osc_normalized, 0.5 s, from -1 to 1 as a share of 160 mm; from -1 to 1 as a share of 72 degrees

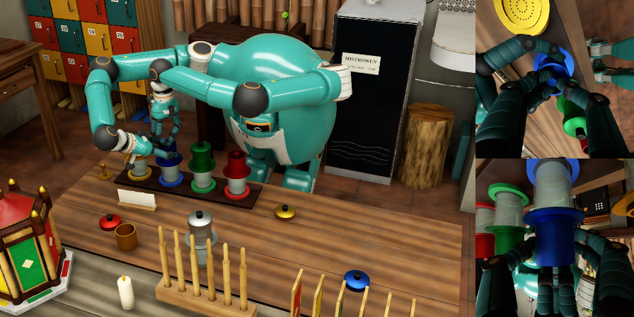R 366 -201 887, -79 29 -54, -34 -94 0, 47, tips 0 -33 145, 12 33 146, -12 31 146. L 360 -199 922, 1 -1 -100, -94 34 -1, 1, tips 0 9 144, 12 -11 146, -12 -7 145. Base. Camera 1443 648 1723, -74 -41 -54, -47 88 -2

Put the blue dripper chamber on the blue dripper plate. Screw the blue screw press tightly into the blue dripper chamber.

[0.000, 0.000, 0.007, -0.001, 0.000, -0.003, 0.49, 0.000, 0.000, 0.000, 0.000, 0.000, 0.000, 0.000, 0.000, 0.000, 0.000, 0.002, 0.000, 0.000, -0.004, -0.028, 1.00, 0.000, 0.000, 0.000, 0.000, 0.000, 0.000, 0.000, 0.000, 0.000, 0.000, 0.000, 0.000]
